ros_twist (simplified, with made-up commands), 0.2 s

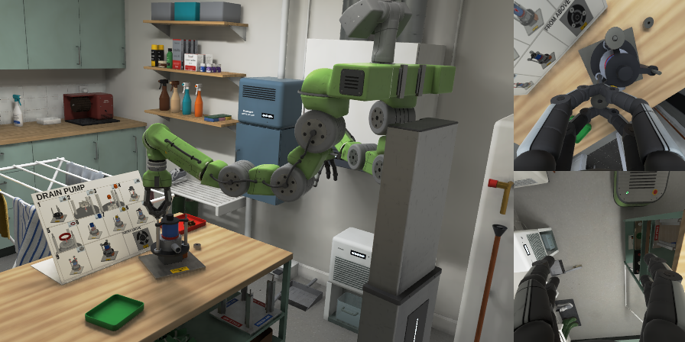R 465 -393 210, 0 0 -100, 0 100 0, 126, tips 18 -74 147, 18 74 147, -18 74 147, -18 -74 147. L 591 361 203, 0 0 -100, -60 -80 0, 0, tips 20 3 145, 18 -3 145, -18 -2 146, -18 3 146. Base. Camera -624 1213 759, 65 -71 -26, -73 -68 5

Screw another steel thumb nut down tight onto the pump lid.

right_twist: {linear: {x: 0.000, y: 0.000, z: 0.000}, angular: {x: 0.00, y: 0.00, z: 0.00}}
right_gripper: {position: 0.126}
right_thumb: {thumb_x: 0.000, thumb_y: 0.000, thumb_z: 0.000}
right_index: {index_x: 0.000, index_y: 0.000, index_z: 0.000}
right_middle: {middle_x: 0.000, middle_y: 0.000, middle_z: 0.000}
right_ring: {ring_x: 0.000, ring_y: 0.000, ring_z: 0.000}
left_twist: {linear: {x: 0.003, y: 0.003, z: -0.006}, angular: {x: 0.00, y: 0.00, z: 0.00}}
left_gripper: {position: 0.000}
left_thumb: {thumb_x: 0.000, thumb_y: 0.000, thumb_z: 0.000}
left_index: {index_x: 0.000, index_y: 0.000, index_z: 0.000}
left_middle: {middle_x: 0.000, middle_y: 0.000, middle_z: 0.000}
left_ring: {ring_x: 0.000, ring_y: 0.000, ring_z: 0.000}
cmd_vel: {linear: {x: 0.000, y: 0.000}, angular: {z: 0.00}}
